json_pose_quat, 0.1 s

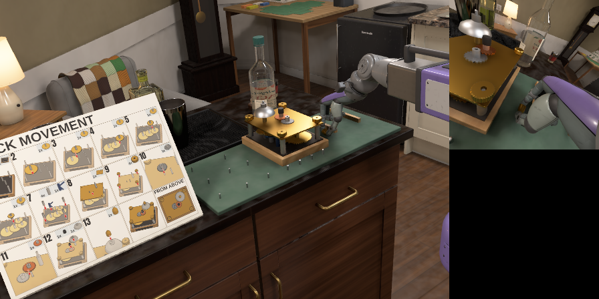R 704 162 29, -6 26 -96, 97 25 0, 0, tips 16 35 122, 15 64 123, 6 34 80, -8 30 72, -18 31 65. Base. Camera -411 626 599, 88 -13 -45, -21 -97 -12
{"arm": {"position": [0.704, 0.162, 0.029], "rotation": [0.105, -0.605, -0.785, -0.083], "gripper": 0.000, "thumb": [0.016, 0.035, 0.122], "index": [0.015, 0.064, 0.123], "middle": [0.006, 0.034, 0.080], "ring": [-0.008, 0.030, 0.072], "little": [-0.018, 0.031, 0.065]}, "base": [0.000, 0.000, 0.000]}

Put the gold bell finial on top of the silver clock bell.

{"arm": {"position": [0.690, 0.151, 0.028], "rotation": [0.106, -0.605, -0.785, -0.081], "thumb": [0.016, 0.037, 0.121], "index": [0.016, 0.060, 0.121], "ring": [-0.008, 0.030, 0.071], "little": [-0.017, 0.031, 0.066]}}
